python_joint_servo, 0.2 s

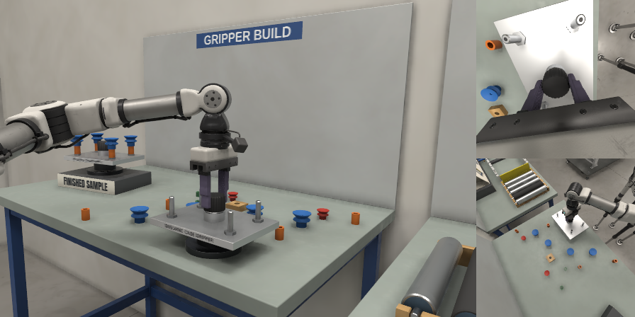R joints -65 100 80 97 79 98 31, 735 136 112, 0 0 -100, -91 -42 0, 47. Torso joints 580. Base. Camera 388 -599 335, 48 86 -16, 88 -48 2
arm.servo_j([-1.135, 1.738, 1.400, 1.700, 1.380, 1.714, 0.541])
arm.gripper.move(0.047)
torso.move(0.580)
base.move(0.000, 0.000, 0.000)

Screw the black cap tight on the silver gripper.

arm.servo_j([-1.127, 1.719, 1.383, 1.699, 1.401, 1.741, 1.058])
arm.gripper.move(0.038)
